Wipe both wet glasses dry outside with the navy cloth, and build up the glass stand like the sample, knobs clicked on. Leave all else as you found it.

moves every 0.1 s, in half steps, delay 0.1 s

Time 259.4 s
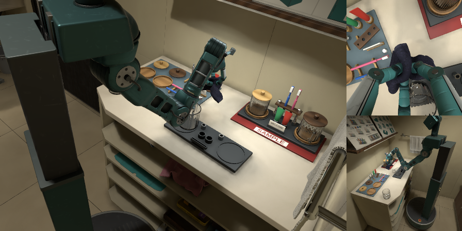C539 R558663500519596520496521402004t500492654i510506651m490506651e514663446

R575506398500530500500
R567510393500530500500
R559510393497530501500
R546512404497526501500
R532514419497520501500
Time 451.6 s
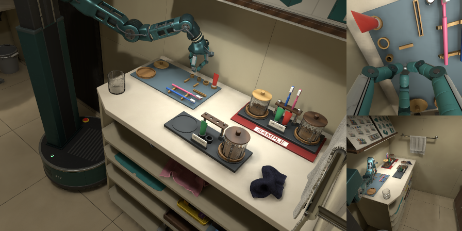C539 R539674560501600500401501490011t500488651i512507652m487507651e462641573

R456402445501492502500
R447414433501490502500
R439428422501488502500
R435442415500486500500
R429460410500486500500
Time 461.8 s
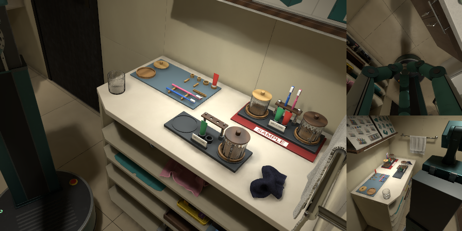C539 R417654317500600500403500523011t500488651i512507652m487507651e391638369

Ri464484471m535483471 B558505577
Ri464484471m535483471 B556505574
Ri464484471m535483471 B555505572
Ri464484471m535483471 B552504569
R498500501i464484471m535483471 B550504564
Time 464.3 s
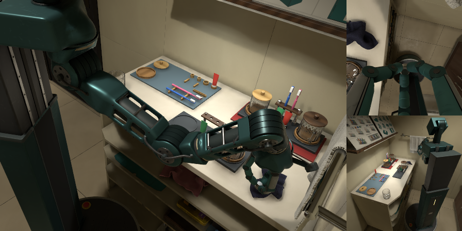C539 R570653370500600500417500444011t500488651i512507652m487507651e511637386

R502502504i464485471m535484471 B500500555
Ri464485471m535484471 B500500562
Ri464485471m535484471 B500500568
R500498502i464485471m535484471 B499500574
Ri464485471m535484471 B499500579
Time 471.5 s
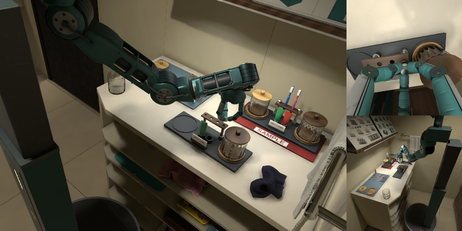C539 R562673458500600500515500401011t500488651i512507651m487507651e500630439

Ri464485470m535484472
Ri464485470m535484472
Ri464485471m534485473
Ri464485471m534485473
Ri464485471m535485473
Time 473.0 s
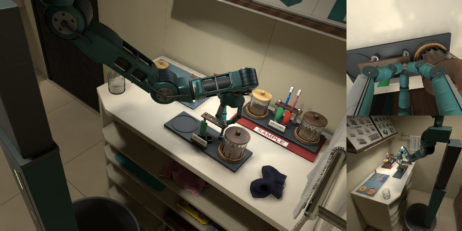C539 R562677459498600500515500401011t500488651i512507651m487507651e501629439

R500500500i464485471m534485473
Ri464485471m534485473
Ri464485471m535485473
Ri464485471m534485473
Ri464485471m534485473
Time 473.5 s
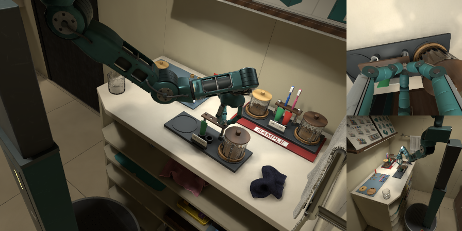C539 R562677459498600499515500401011t500488651i512507651m487507651e501629439

Ri464485471m534485473
Ri464485471m534485473
R500502500i464485472m534485473
R500504500i464485471m534485473
R500506500i464485471m534485473
Ri464485471m534485473
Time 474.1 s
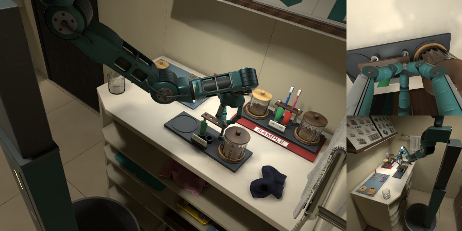C539 R562677459498600500515500401011t500488651i512507651m487507651e501629439

R500508500i464486472m534485474
R500508500i464486472m534485474
R499504499i464486472m534485474
Ri464486471m534485473
R499504501i464486471m534485473
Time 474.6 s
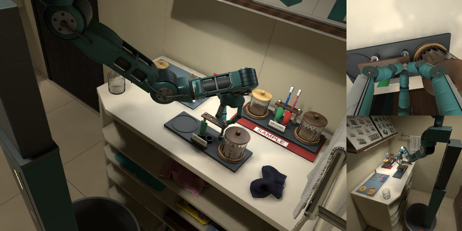C539 R562677459498600499515500401011t500488651i512507651m487507651e501630439

R500502503i464486472m534485474
Ri464486472m534485474
R501502501i464486472m534485474
R503500500i464486472m534485473
R503500497i464486472m534485473
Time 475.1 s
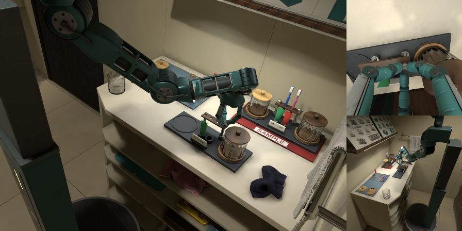C539 R562677459498600499515500401011t500488651i512507651m487507651e501629439

R501502496i464486471m534485473
R500506500i464486472m534485474
Ri464486472m534485474
R499506501i464486472m534485474
Ri464486472m534485474
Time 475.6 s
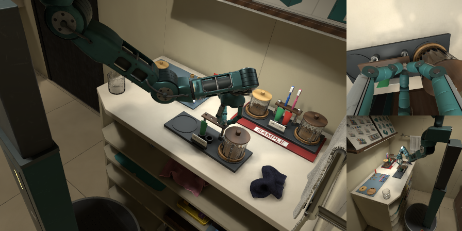C539 R563677459498600499515500401011t500488651i512507651m487507651e501629439

R499504499i464486472m534485474
R497504497i464486472m534485474
R497504497i464486472m534485474
R496502499i464486472m534485474
R496502501i464486472m534485474
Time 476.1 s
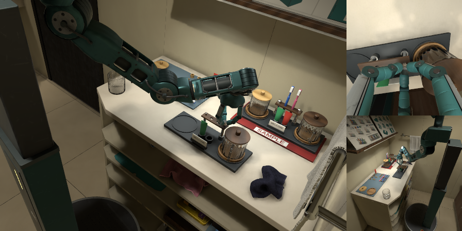C539 R562677458498600499515500401011t500488651i512507651m487507651e501630439

Ri464486472m534485473
R499500504i464486472m534485473
R501500504i464486472m534485474
R500504503i464486472m534485473
R500506500i464486472m534485473
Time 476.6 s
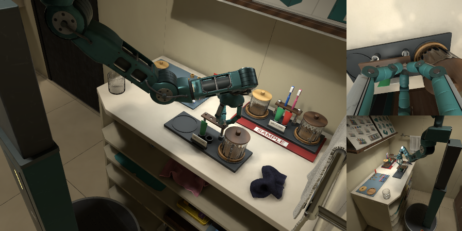C539 R562677459498600499515500401011t500488651i512507651m487507651e501630439

Ri464486472m534485474
R499508499i464486472m534485474
Ri464486472m534485474
R501504501i464486472m534485474
Ri464486472m534485474
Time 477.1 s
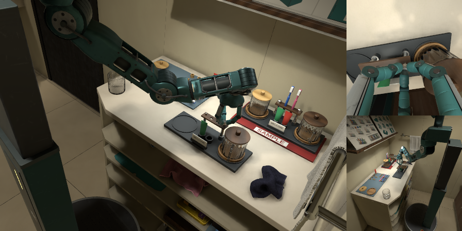C539 R562677459498600500515500401011t500488651i512507651m487507651e501630439

R500504503i464486472m534485474
R500502503i464486472m534485474
R501502501i464486472m534485474
Ri464486472m534485474
R503500497i464486472m534485474
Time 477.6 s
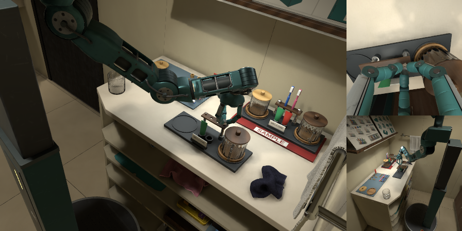C539 R562677460498600499515500401011t500488651i512507651m487507651e501629440

R503500497i464486472m534485474
R503504500i464486472m534485474
R501506501i464486472m534485474
Ri464486472m534485474
R499506499i464486472m534485474
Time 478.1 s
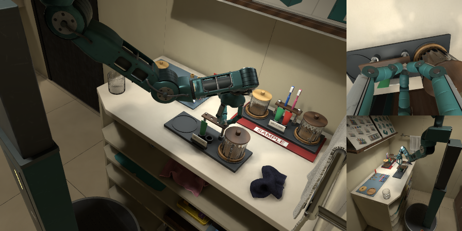C539 R563677459498600499515500401011t500488651i512507651m487507651e501629440

R500504500i464486472m534485474
R501502499i464486472m534485474
R501504499i464486472m534485474
R500502497i464486472m534485474
R499500496i464486472m534485474
R500502497i464486472m534485474
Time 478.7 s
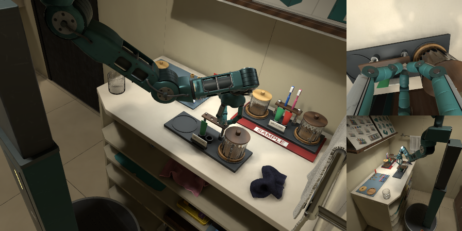C539 R563677459498600499515500401011t500488651i512507651m487507651e501629439

R500500497i464486472m534485474
R499500499i464486472m534485474
R499502499i464486472m534485474
R500504500i464486472m534485474
R500506500i464486472m534485474
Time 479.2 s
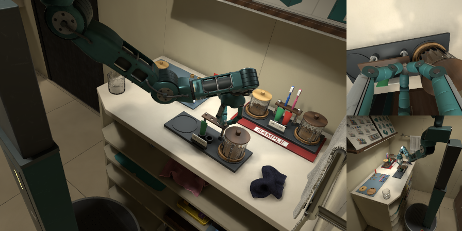C539 R563677458498600499515500401011t500488651i512507651m487507651e501629439

Ri464486472m535485473
R501504501i464486471m535485473
R501504501i464486472m534485474
R500506500i464486472m534485474
R500506500i464486472m534485474
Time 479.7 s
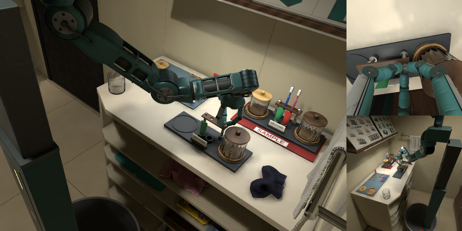C539 R563678458498600499515500401011t500488651i512507651m487507651e501629439

R500508500i464486472m535485473
R500508500i464486472m535485474
R500510500i464486472m534485474
R500512500i464486472m534485474
Ri464486472m534485474
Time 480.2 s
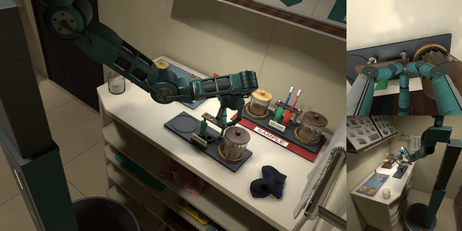C539 R563679458498600500515500401011t500488651i512507651m487507651e501629439

R500510500500500503500i464486472m534485474
Ri464486472m534485474
Ri464486472m534485474
R499508499i464486472m534485474
R503502500500500500500i464486472m534485474
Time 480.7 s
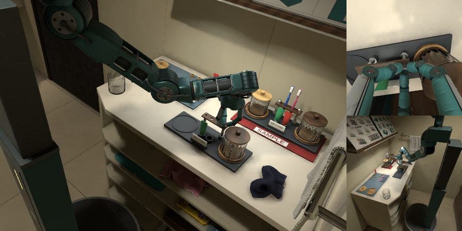C539 R563679459498600500515500401011t500488651i512507651m487507651e502629439

Ri464486472m534485474
Ri464486471m534485474
Ri464486472m534485474
Ri464486471m534485474
R500504500i464486471m534485474
R500506500i464486472m534485474
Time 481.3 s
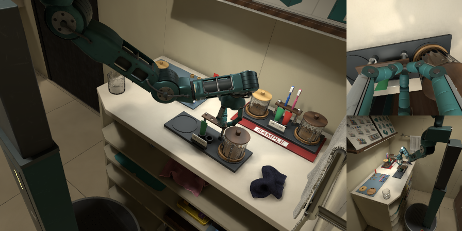C539 R563679459498600500515500401011t500488651i512507651m487507651e502628439

R500510500i464486472m534485474
R500514500i464486472m534485474
R500518500i464486472m534486474
R500524500i464486472m534486474
R500526500i464486472m534486474
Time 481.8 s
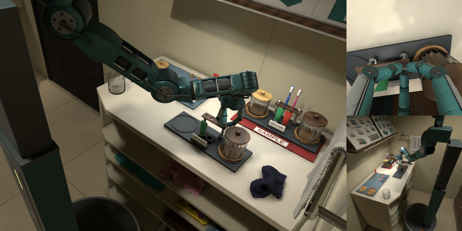C539 R563679459498600500515500401010t500488651i512507651m487507651e502628439

R499530499i464486472m534486474
R499532499t500526483i467481473
R504504501500500500500
hold
hold
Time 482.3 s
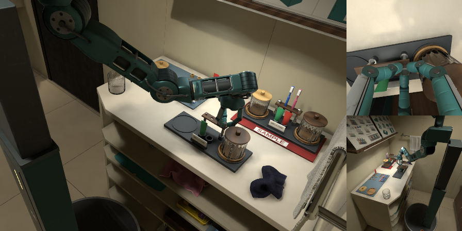C539 R564679459499600500515501401010t500488651i512507651m487507650e502629439

hold
hold
hold
R503506500
Rt500519489i475486482m524487484
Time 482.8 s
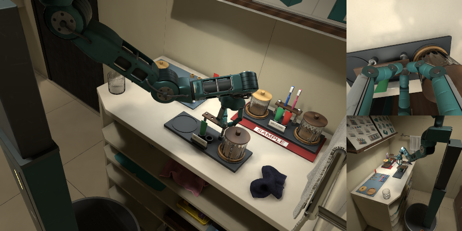C539 R564679459499600500515501401010t500488651i512507652m488507650e502628439

Rt500506497i492495496m508496496
R500502500t500499500i501500500m500500501
Rt500499500i501501500m499500500
R500502500t500499500i501501500m499501500
R500496500t500498499i501501499m499501499
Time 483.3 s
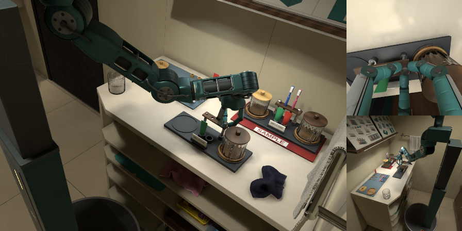C539 R564679459499600500515501401016t500485652i514508652m485509651e502629439

R500486500500498500500t500497499i503501499m498501499
R499468504500492494500t500497499m498501499
R499458507501486484500t500498500i502501500
R495468511502478469500t500497501i502501501m499501501
R490482513500470453500m499501502
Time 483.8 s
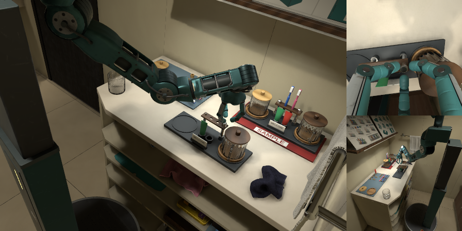C539 R564672460510599501524499403022t500482651i517510651m483510650e499632440

R489492514500468445500t500497501
R489494514499470443500t500498501
R492496514497472442500
R493496516492470442500m499500500
R492496517488468444500
